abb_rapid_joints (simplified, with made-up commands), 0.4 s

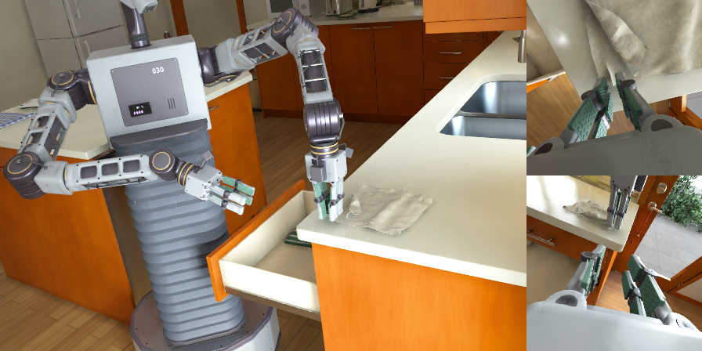R joints 62 23 -82 101 -156 31 44, 591 191 970, 53 76 -38, 82 -57 0, 40. L joints -65 146 35 64 129 -66 146, 708 388 948, 1 -1 -100, 71 70 0, 16. Torso joints 345. Camera 1808 94 1546, -91 12 -39, 19 97 -14
T_ROB_R: MoveAbsJ [62.1,23.2,-82.1,101.3,-155.5,31.2,43.6], v10, fine, tool0;
T_ROB_R: g_MoveTo 39.9;
T_ROB_L: MoveAbsJ [-65.4,145.8,35.5,63.7,129.3,-65.9,145.9], v10, fine, tool0;
T_ROB_L: g_MoveTo 16.3;
Set_torso [345.2];

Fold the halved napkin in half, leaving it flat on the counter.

T_ROB_L: MoveAbsJ [-65.5,143.0,36.2,66.0,129.4,-61.9,145.1], v30, fine, tool0;
